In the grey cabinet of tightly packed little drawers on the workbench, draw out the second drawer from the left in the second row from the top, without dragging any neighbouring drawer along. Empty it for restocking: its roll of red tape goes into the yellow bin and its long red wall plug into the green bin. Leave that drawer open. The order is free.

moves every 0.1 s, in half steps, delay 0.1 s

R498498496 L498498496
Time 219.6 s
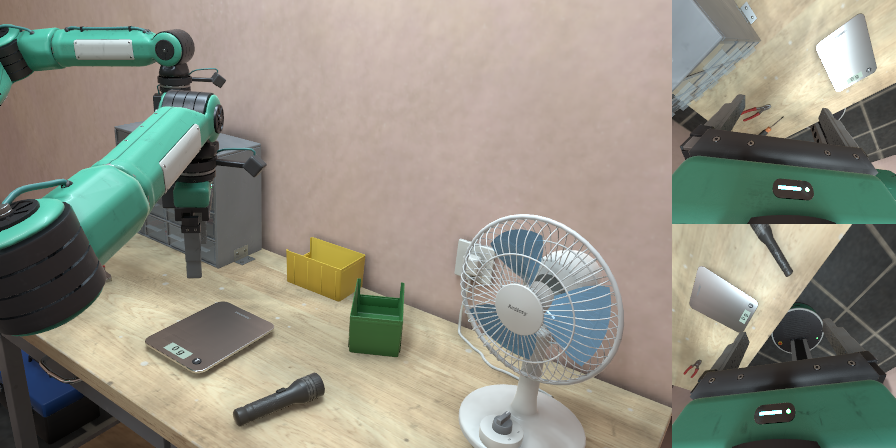C522 R448602465499600500513500401110e431560375 L414592577500600500513500401110e321544588

R498494496 L498492496
R498482496e500486504 L496480497e504482500
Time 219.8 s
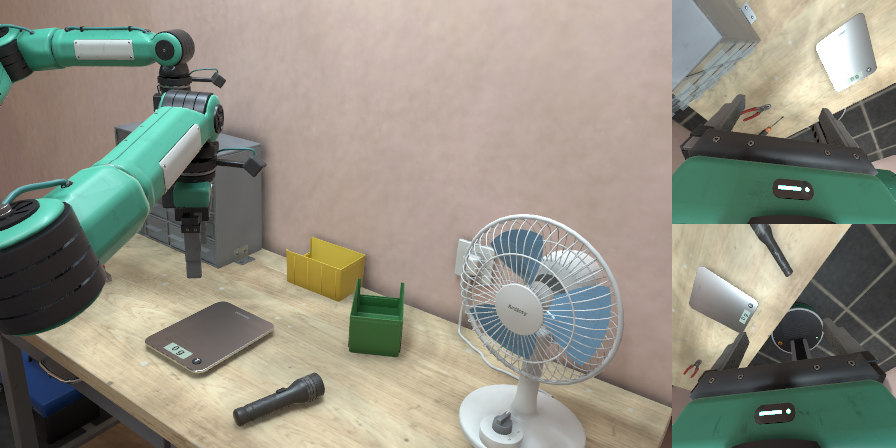C522 R448602465499600499513500401110e431559375 L414592576500600500513500401110e321544588

R496466497e500468504 L496466497e504466500
R496452497e500458504 L496454497e506456499
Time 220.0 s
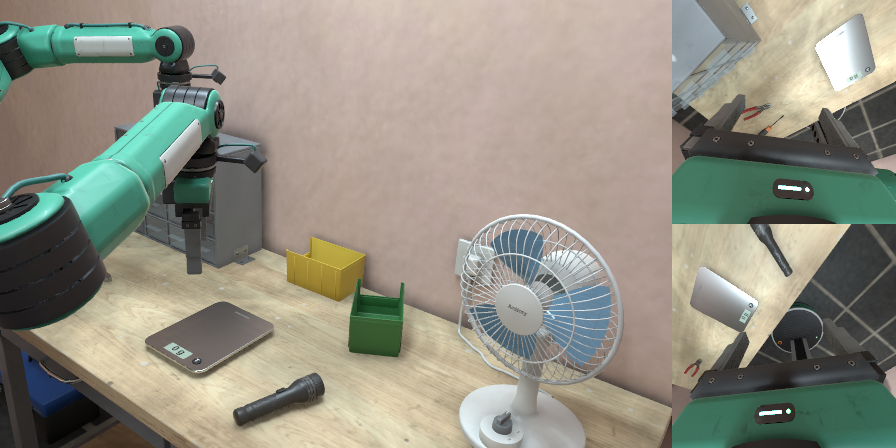C522 R448598465499600499513500401110e431556375 L414588577500600500513500401110e321541588

R496444497e498456505 L498444496e507450496
R499450498e500458504 L498448496e507452496
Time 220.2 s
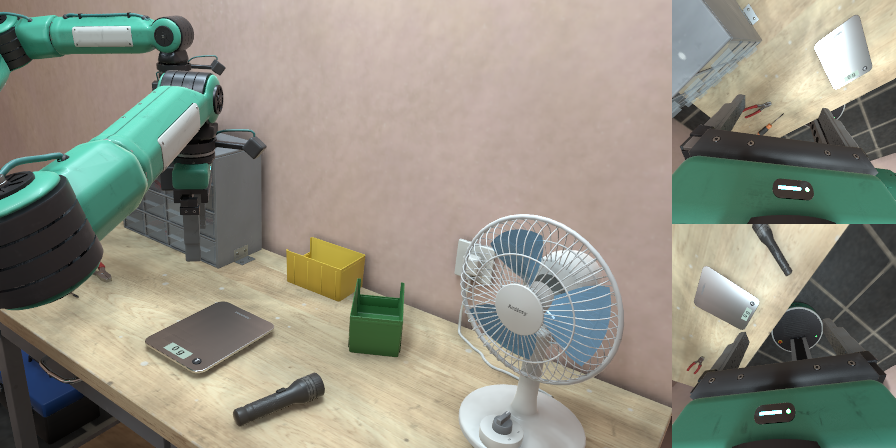C522 R447592465499600500513500401110e431551375 L414582577500600500513500401110e321535587

R499458498e500462504 L498456496e506456499
R498458496e502462504 L499458498e504458500
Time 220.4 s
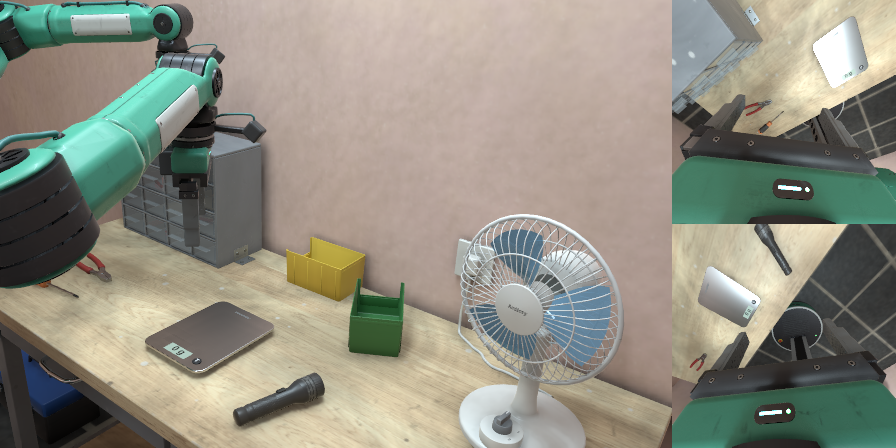C522 R448587465499600500513500401110e431546375 L414577576500600500513500401110e321531587

R498456496e501460502 L496456497e504456500
R498456496e499458503 L496456497e504456500
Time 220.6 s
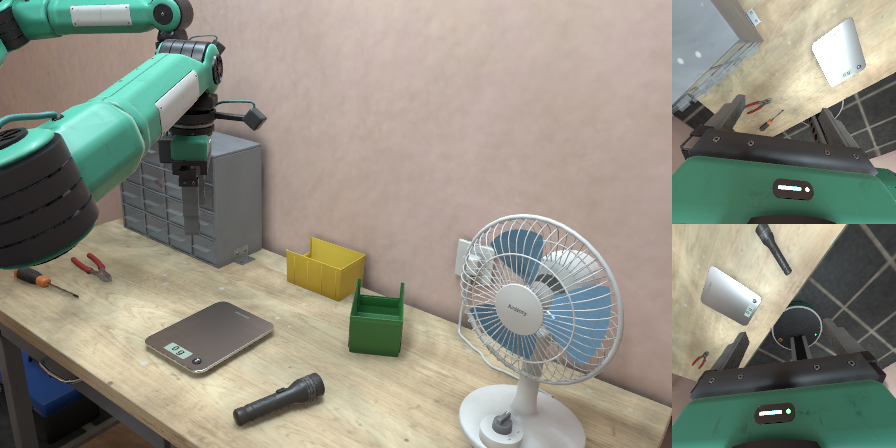C522 R448583465499600499513500401110e431541375 L414573577500600500513500401110e321526588

R496460497e502462504 L496460497e506458499
R496472497e504470503 L498472496e505464502
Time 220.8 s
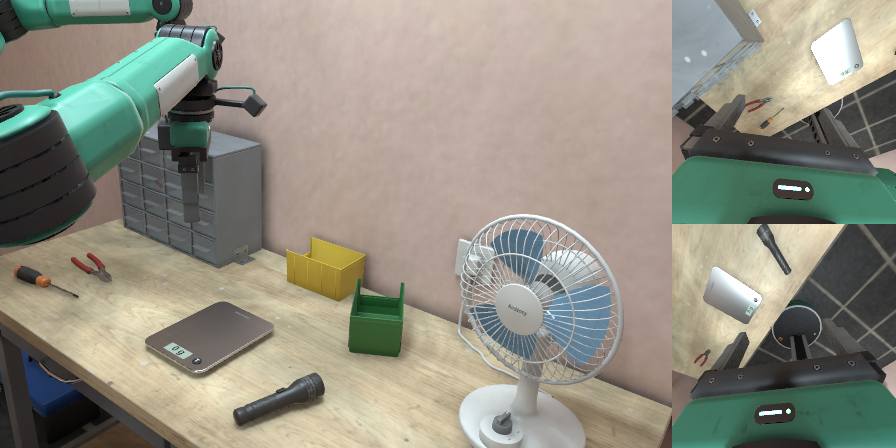C522 R447578465499600500513500401110e431537375 L414568577500600500513500401110e321521588

L498486496
hold
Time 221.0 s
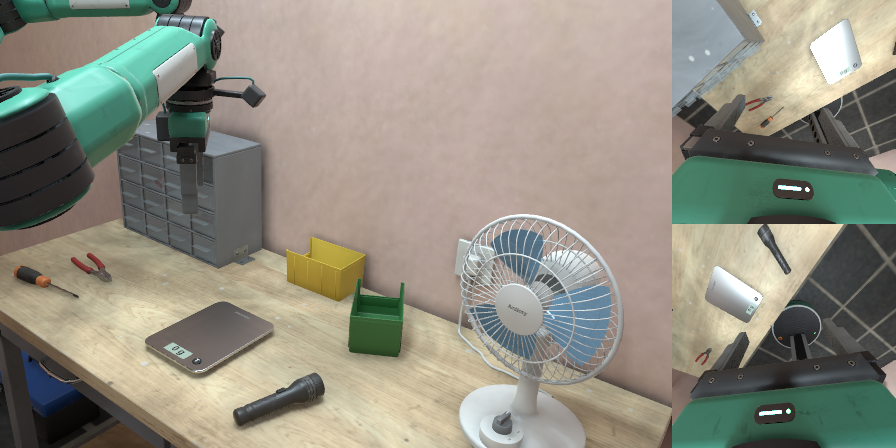C522 R447577465499600500513500401110e431534375 L414567576500600500513500401110e321519588

hold
hold
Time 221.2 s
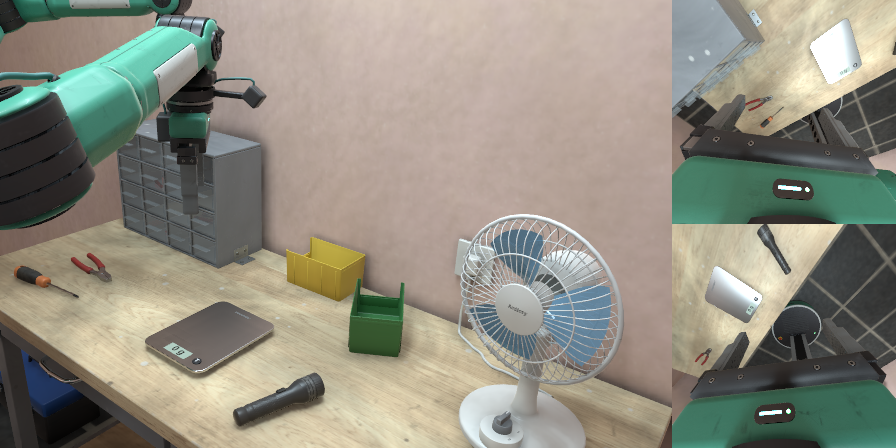C522 R448577465499600499513500401110e431535375 L414567577499600500513500401110e321519588

hold
L488508502503494496500
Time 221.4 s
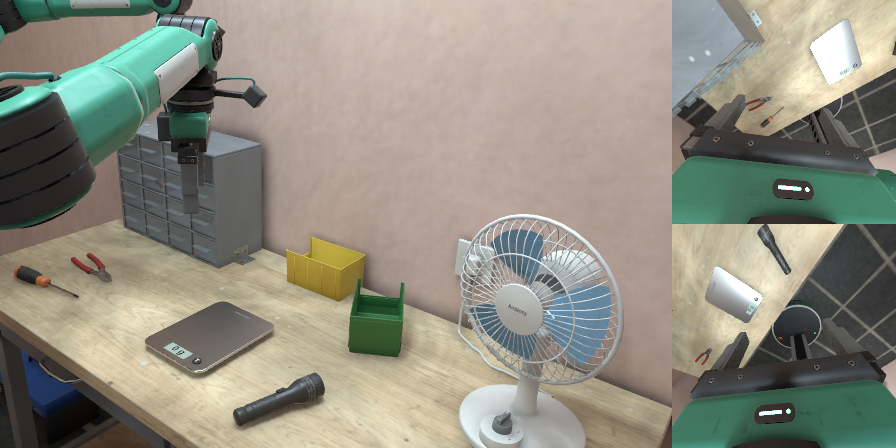C522 R447577465499600499513500401110e431535375 L414567577500600500513500401110e321519588

L476524511506488490500
L461542524510482485500
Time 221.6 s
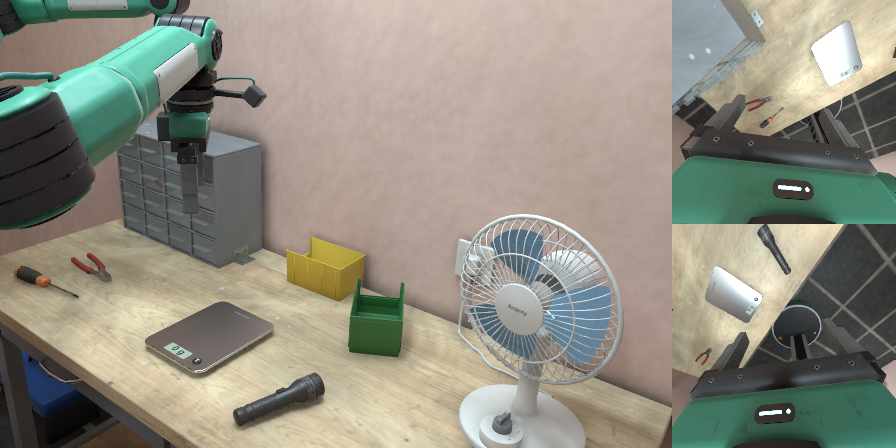C522 R448577465499600500513500401110e431535375 L412570578503600502518501402110e317524590

L452552529511478483500
L459548525509480484500
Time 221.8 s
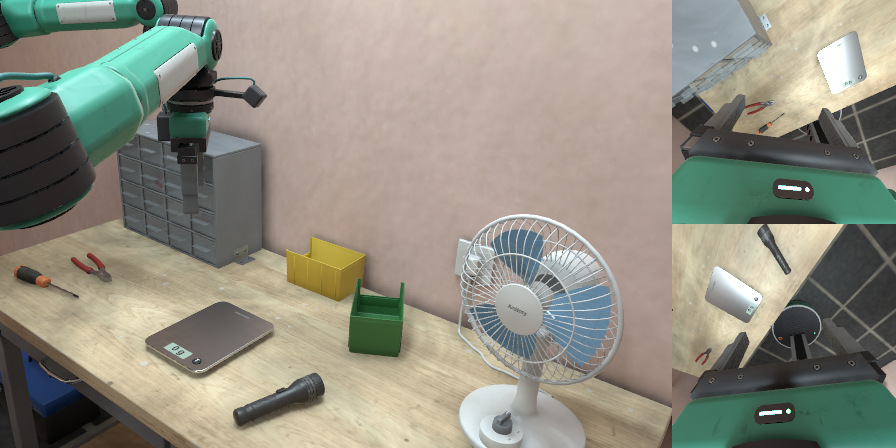C522 R447577465499600500513500401110e431535375 L407576582510599506527504404110e310535594

L470536521508486489500
L476530515507488492500
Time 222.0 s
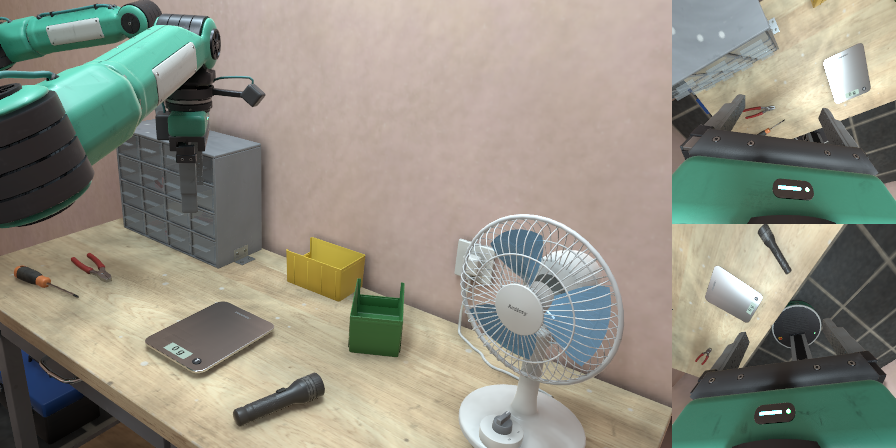C522 R447577466499600499513499401110e431535375 L403580585514599510532505405110e307548597

L478530514507488492500e528686510
L477532517505488493481e531670494
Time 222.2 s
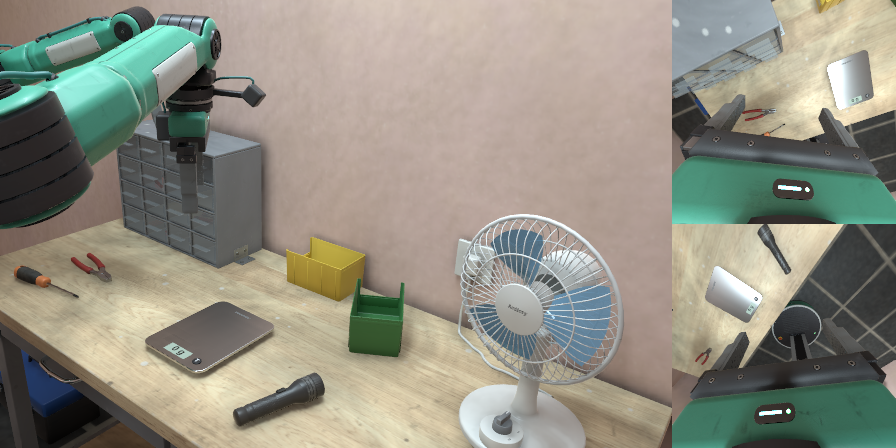C522 R447577465499600500513500401110e431535375 L402583586518598513536505407110e310570598

L464544531506484490500e506642478
L456554540510480485500e477630467
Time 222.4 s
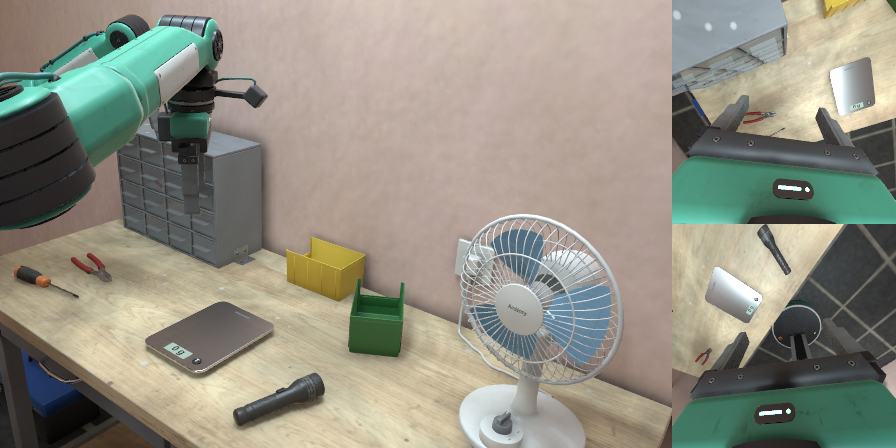C522 R448577465499600499513500401110e431535375 L399587590521597515542505409091e312587596

R495496496 L446566552512476484486e458624457
L445572562513474482500e449618444
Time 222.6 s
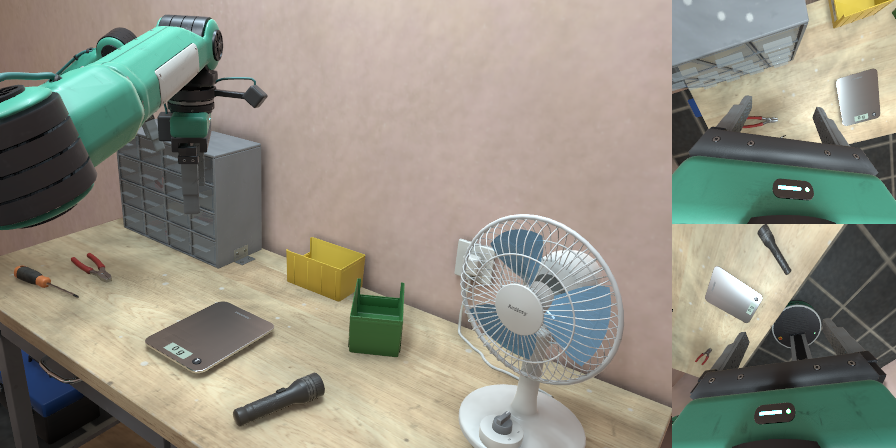C522 R448577465499600499513500401110e431535375 L394595595526594521550506414077e307601591

L446578568513474482500e435600440
L445582574514472483500e406560444
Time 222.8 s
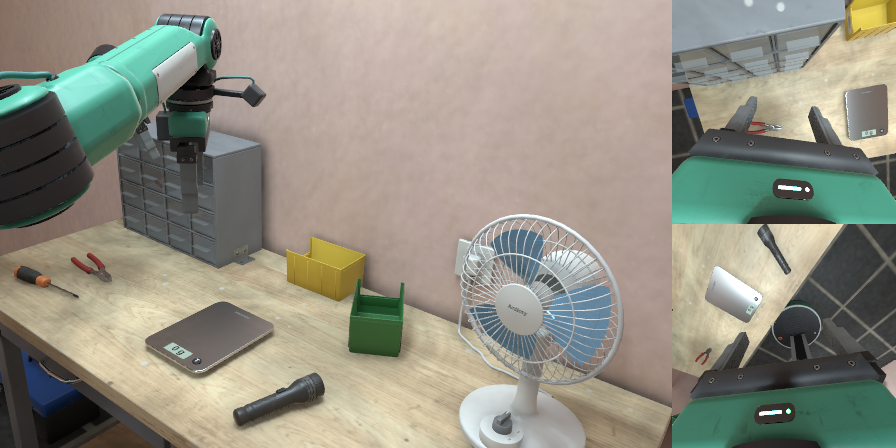C522 R447577465499600500513500401110e431535375 L388603603531591528559505419077e300613584

L445580578514474483500e402538446
L446576577514476483500e424546441
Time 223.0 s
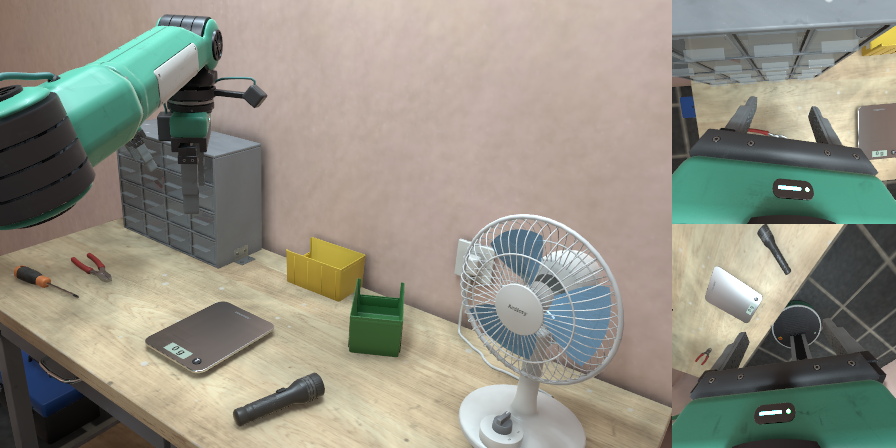C522 R448577465499600500513500401110e431535375 L383612611534587535567504426077e290618578

R496498497 L450576575512478484500e448554438
L458568569510480485500e464548442
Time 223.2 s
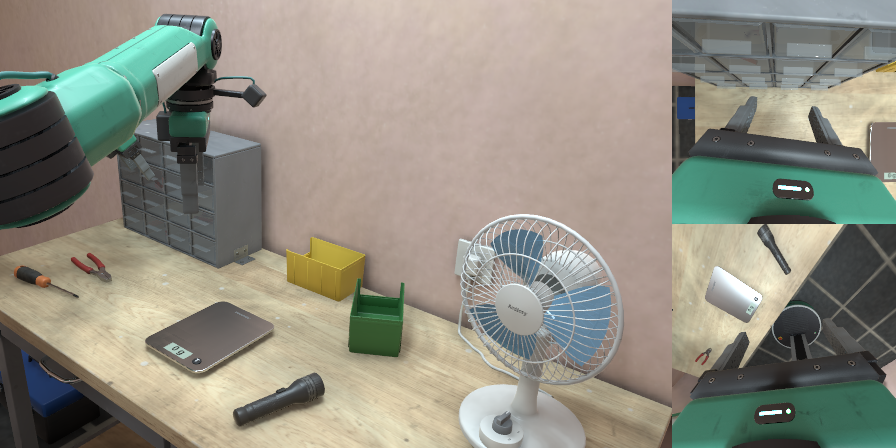C522 R447577465499600499513500401110e431535375 L378621620536584541573502432077e284624571

L465554558509484488500
L473538542507488492500
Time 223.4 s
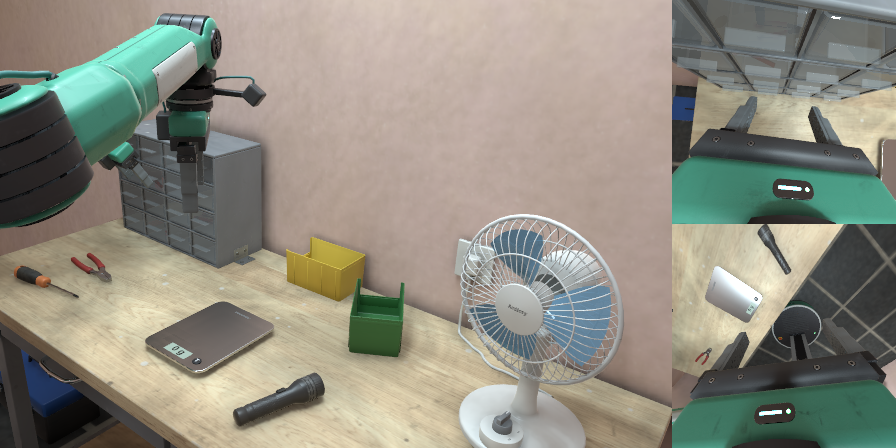C522 R447577465499600499513500401110e431535375 L374627626537581546577500437077e281628565

L480522527506492494500
L490508510
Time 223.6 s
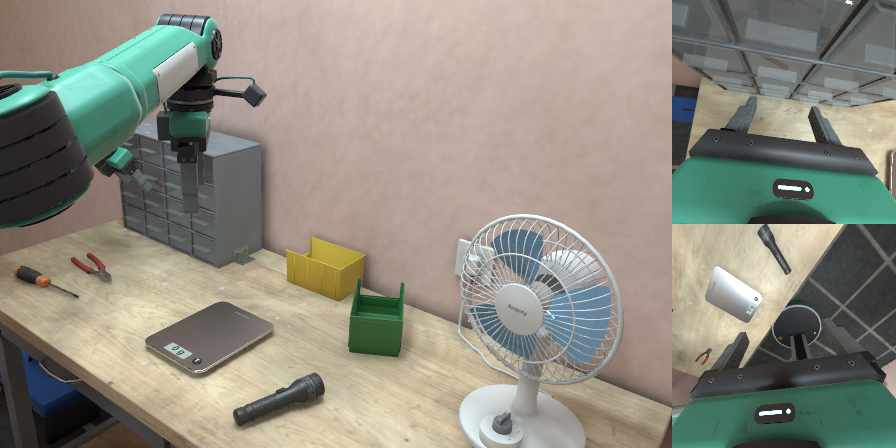C522 R448577465499600499513500401110e431535375 L373630630538579549579500439077e280630563

hold
hold
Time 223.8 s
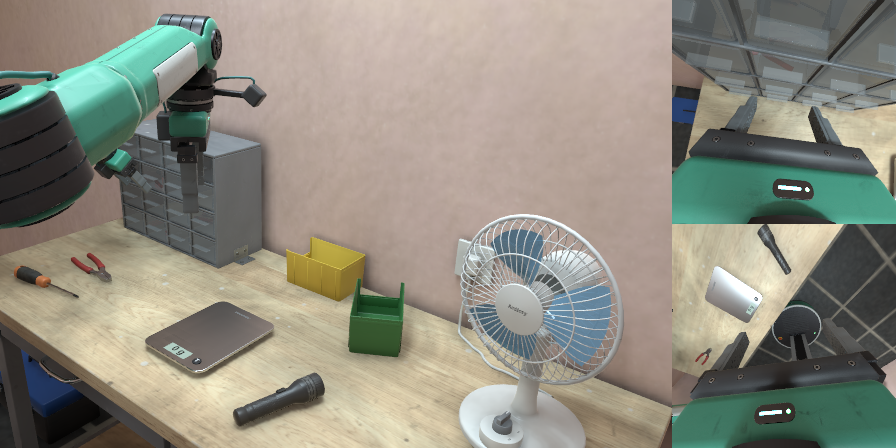C522 R448577465499600499513500401110e431535375 L372631630538579549579500439077e280631562

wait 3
L498494496
hold
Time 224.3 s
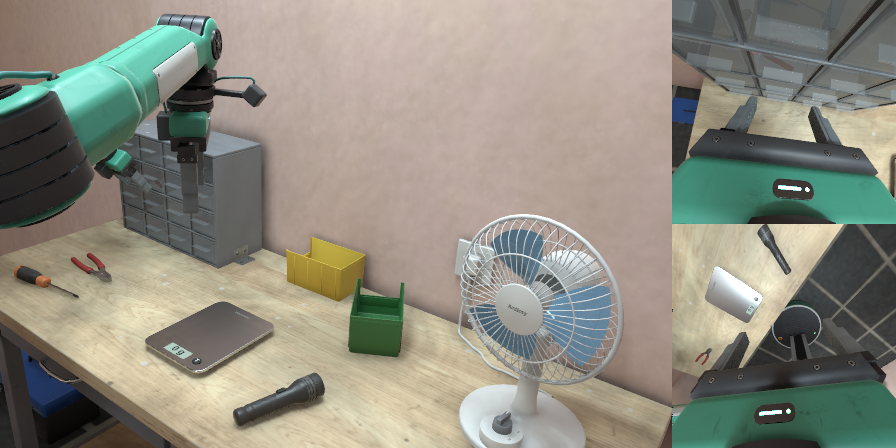C522 R448577465499600499513500401110e431535375 L372631630538579549579500439077e280630562

hold
hold
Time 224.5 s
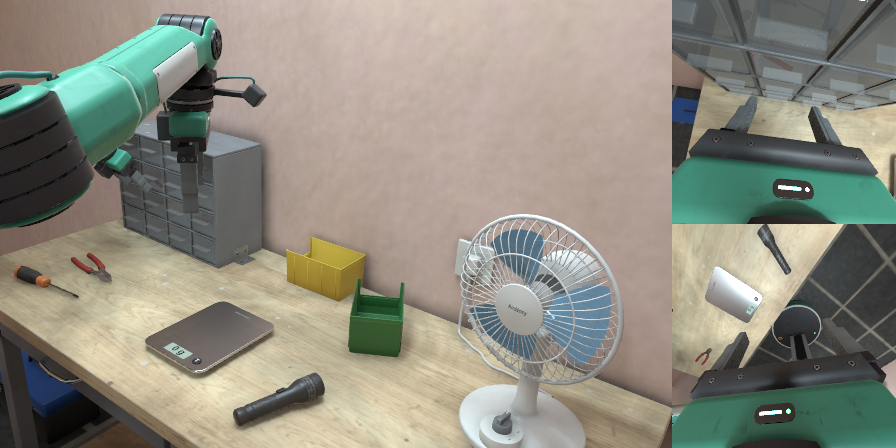C522 R447577465499600499513500401110e431535375 L372630630538579549579500439077e280630563

L500492509500500500497
L504490523
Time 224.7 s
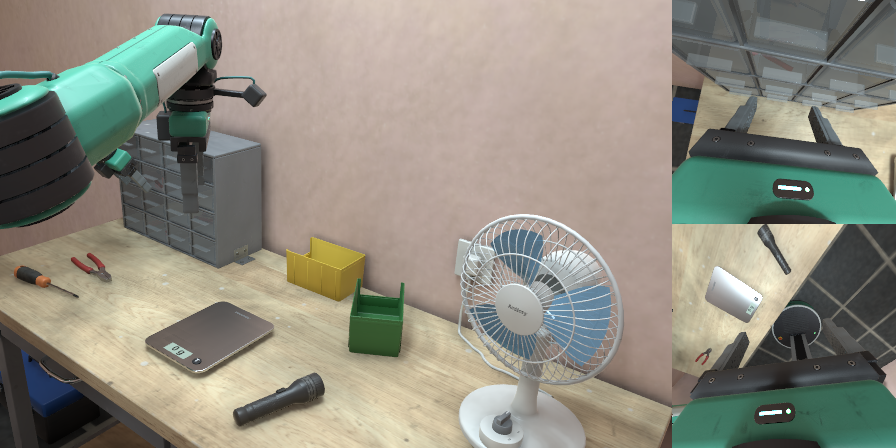C522 R447577465499600499513500401110e431535375 L372630631538579549579500439074e280630563

L508490532
L514490533
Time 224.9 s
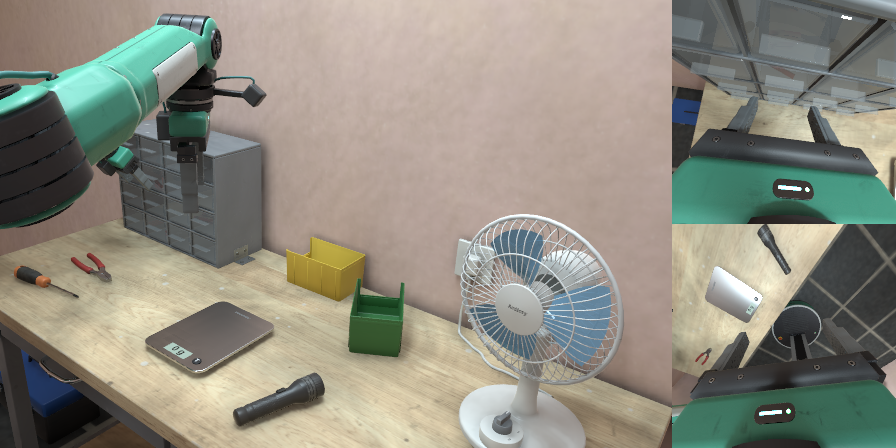C522 R447577465499600499513500401110e431535375 L374629634538579549579500439074e282629565

L514492526
L512496518
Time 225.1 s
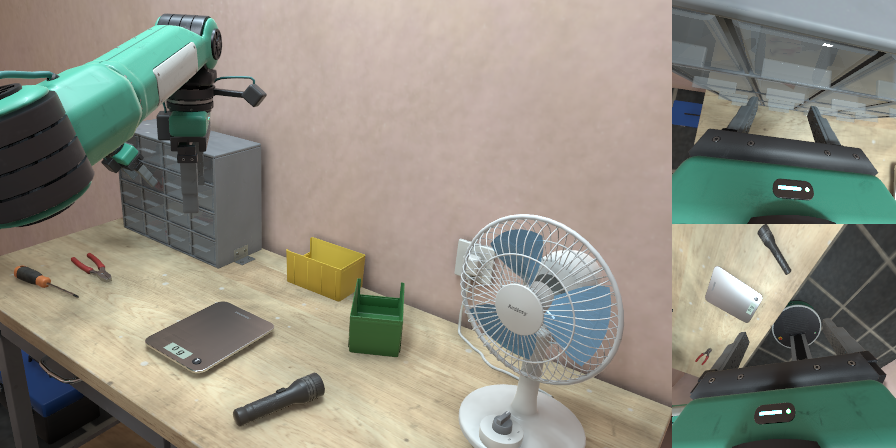C522 R448577465499600499513500401110e431535375 L375628638538579549579500439074e284627568

L505496509
hold
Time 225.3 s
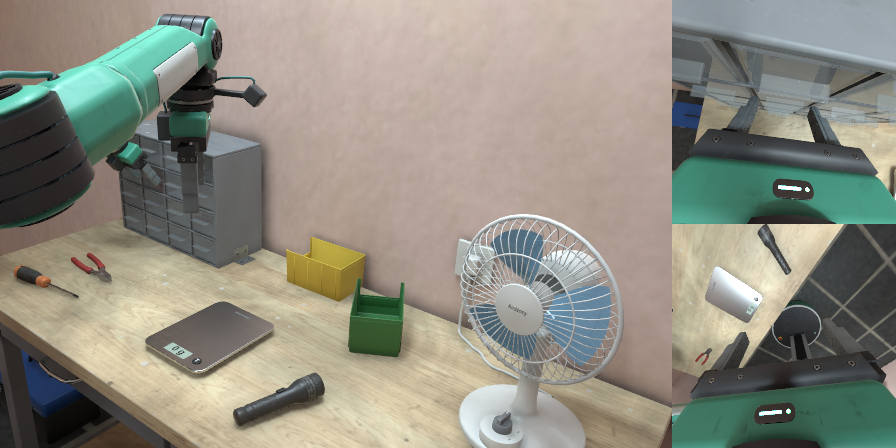C522 R448577465499600499513500401110e431535375 L376628639537579549579500439074e285627569

hold
L498498496500498500473
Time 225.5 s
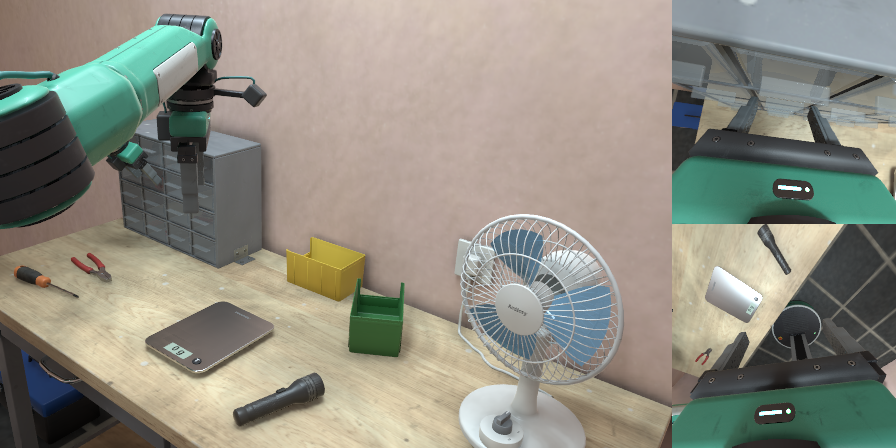C522 R447577465499600499513500401110e431535375 L376628639538579549579500439074e285627569

hold
hold
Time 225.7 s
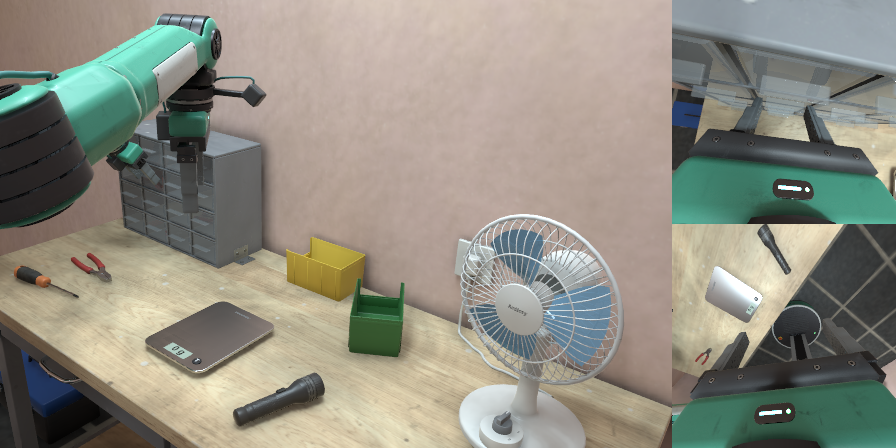C522 R447577465499600499513500401110e431535375 L376628639537579549580500440056e285627569

hold
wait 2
L488496486
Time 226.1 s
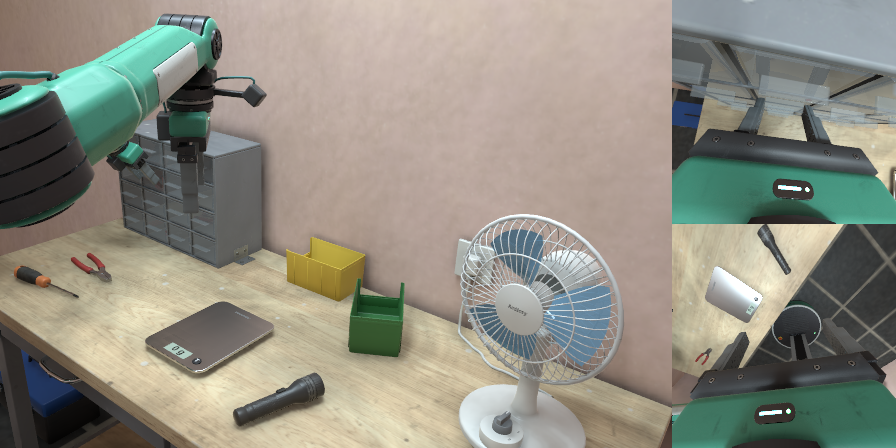C522 R448577465499600499513500401110e431535375 L376628639537579549580500440056e285627569

L478496473
L471496463
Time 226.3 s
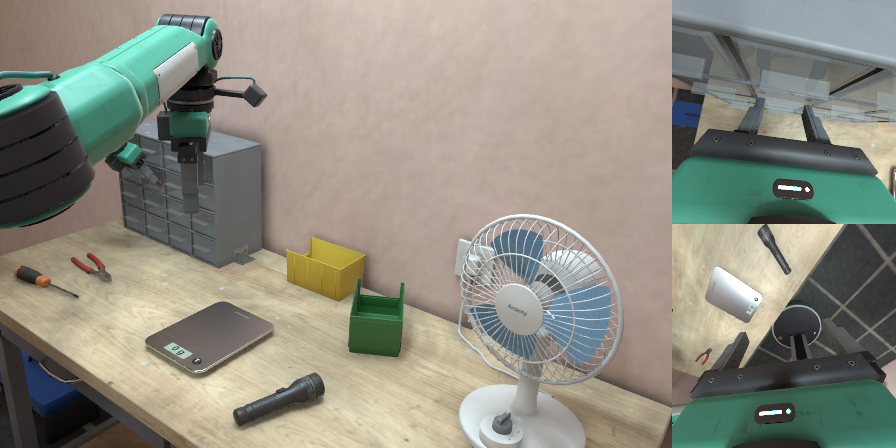C522 R448577465499600499513499401110e431535375 L375628637537579549580500440056e283628567

L469496460
L466496459
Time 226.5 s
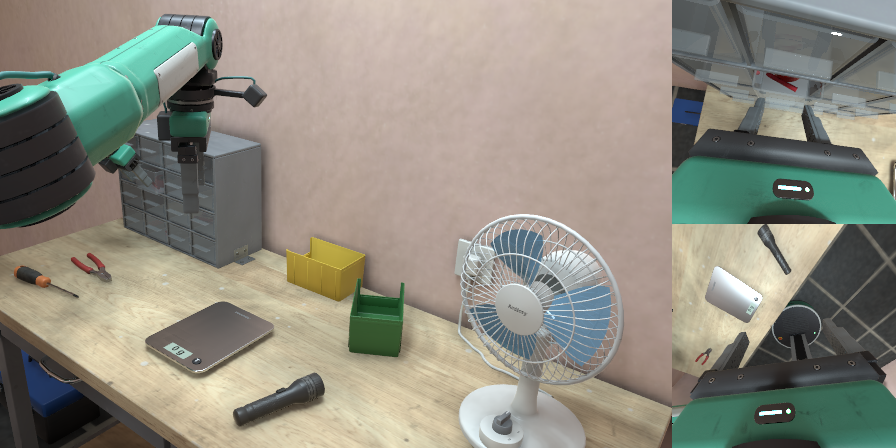C522 R448577465499600499513500401110e431535375 L371628633537579549580500440056e280630564

L466496459
L466496459
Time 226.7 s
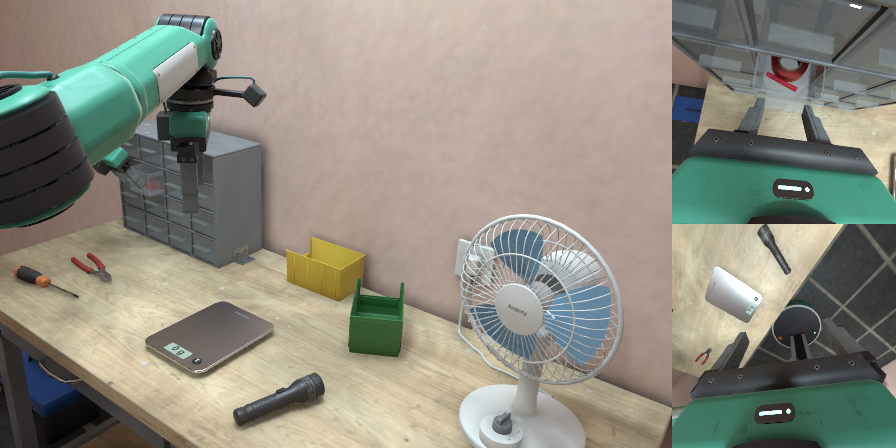C522 R448577465499600499513500401110e431535375 L368628628537579549580500440056e278631560

L466498459
L466498459
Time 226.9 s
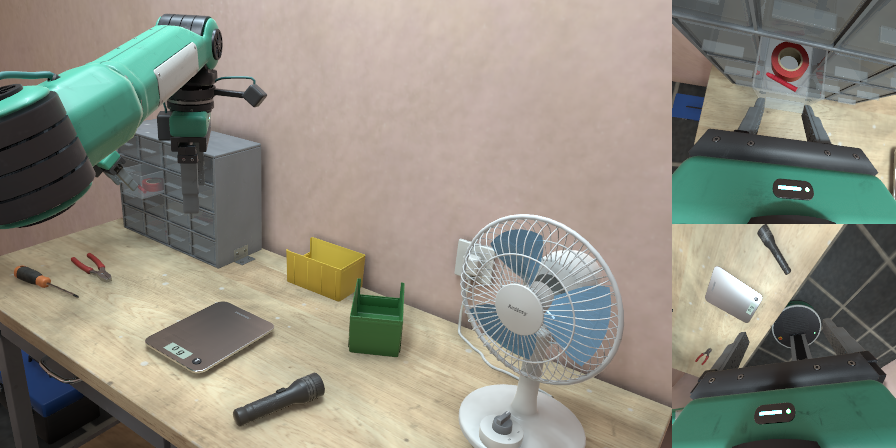C522 R448577465499600499513500401110e431535375 L365628624537579549580500440056e275633557

L468498463
L473498467
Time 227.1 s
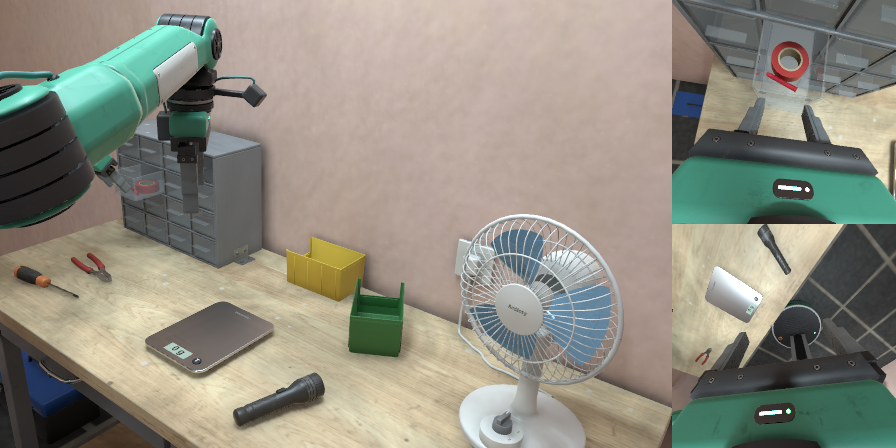C522 R448577465499600499513500401110e431535375 L362628620537579549580500440056e272634553

L477498474
L482498480
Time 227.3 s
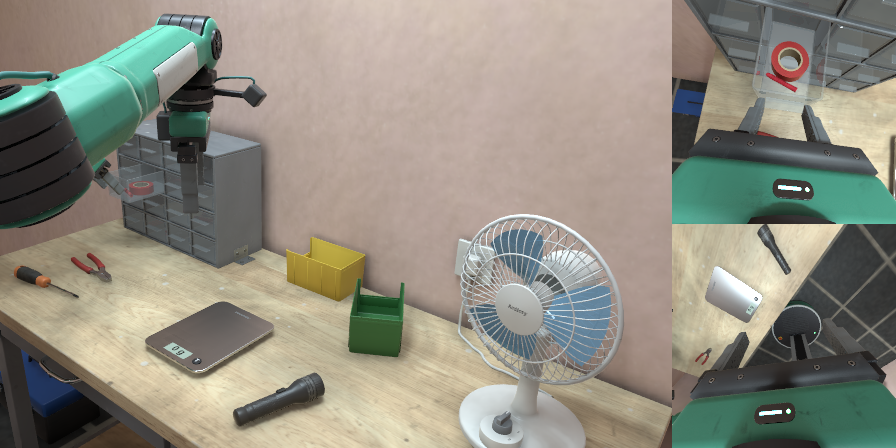C522 R448577465499600499513500401110e431535375 L360628617537579549580500440056e270634551

L485498485
L489498492
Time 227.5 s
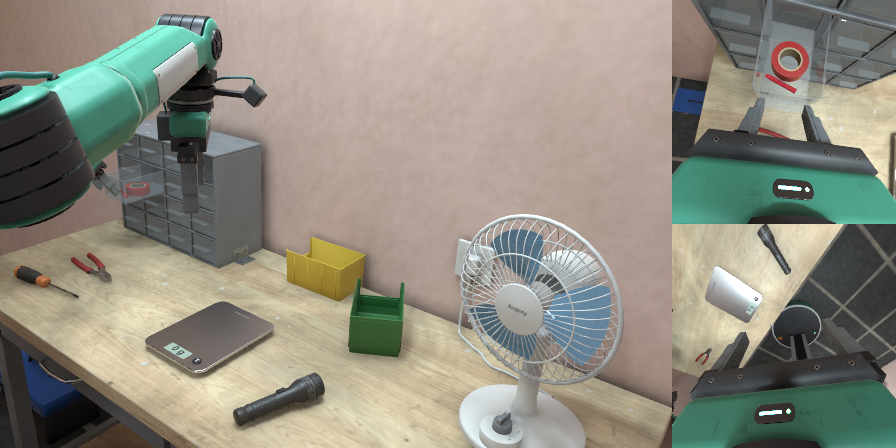C522 R448577465499600499513500401110e431535375 L358628615537579549580500440056e269635549

hold
hold
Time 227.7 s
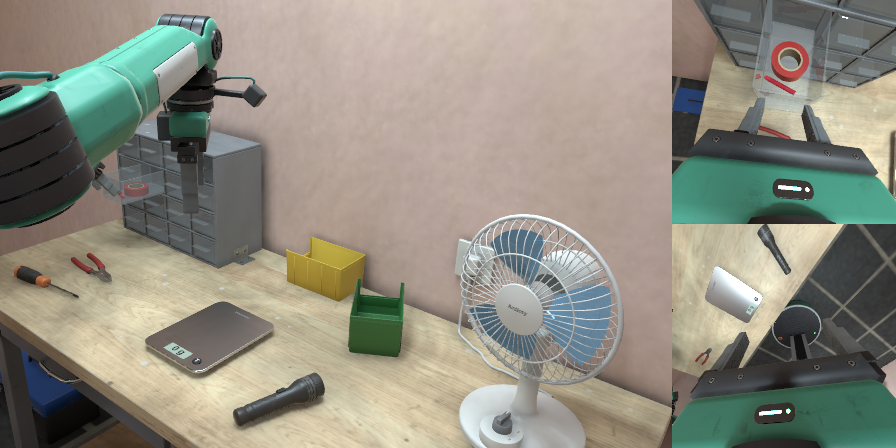C522 R448577465499600499513500401110e431535375 L358628615537579549580500440056e269635549

hold
hold
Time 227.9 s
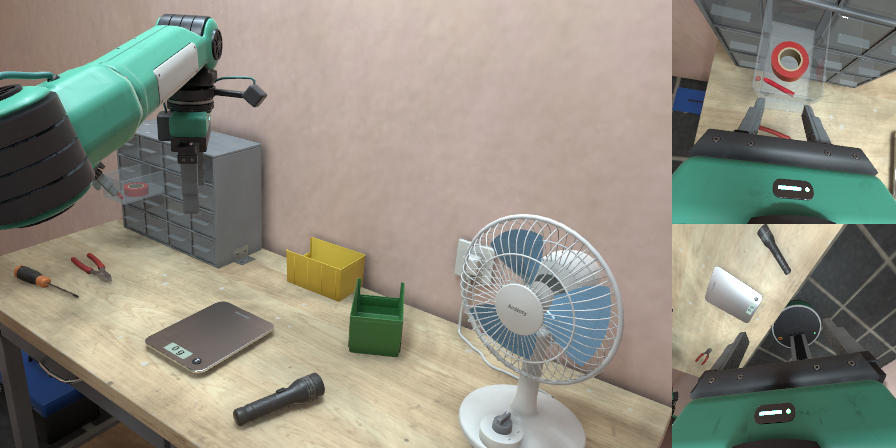C522 R448577465499600499513500401110e431535375 L358628615537579549580500440056e269635549

hold
L496498500499500498517
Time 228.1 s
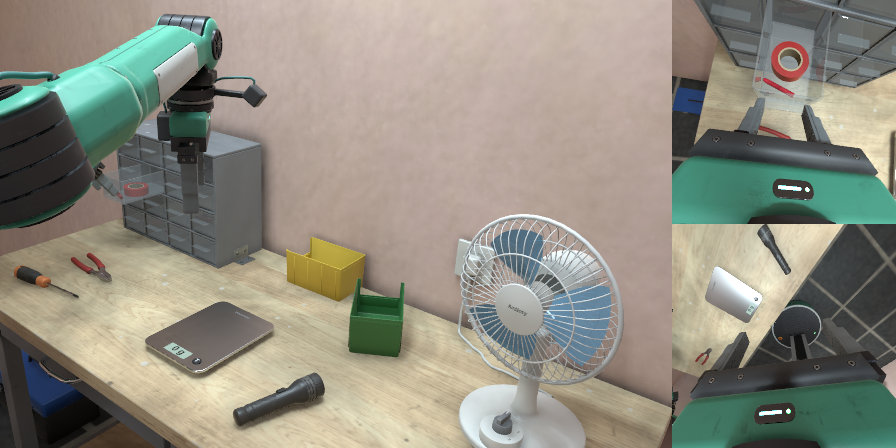C522 R448577465499600499513500401110e431535375 L358628615537579549580500440056e269635549

Le496496505
hold
